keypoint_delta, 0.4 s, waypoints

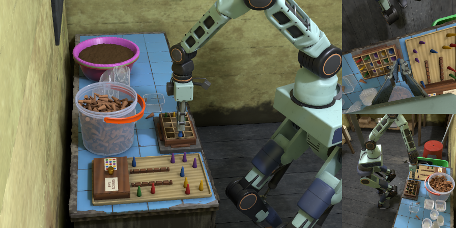R 62 999 1477, 1 100 -1, 14 -1 -99, 7. Base. Camera 1109, 2 54 84, 100 -3 0

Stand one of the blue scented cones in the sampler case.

R490501587498499505499500496 B500500500
